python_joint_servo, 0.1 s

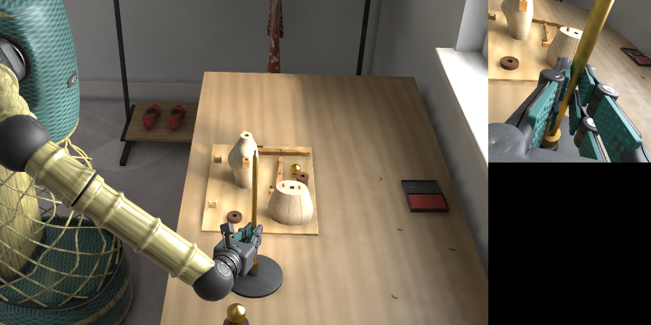R joints 112 52 26 69 28 -74 57, 837 -452 146, 20 95 -25, 98 -20 1, 11. Torso joints 576. Base. Camera 1039 -1628 1220, -15 80 -58, 98 20 1
arm.servo_j([1.960, 0.913, 0.450, 1.207, 0.484, -1.293, 0.991])
arm.gripper.move(0.011)
torso.move(0.576)
base.move(0.000, 0.000, 0.000)

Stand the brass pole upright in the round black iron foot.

arm.servo_j([1.967, 0.913, 0.445, 1.213, 0.479, -1.286, 0.992])
arm.gripper.move(0.050)
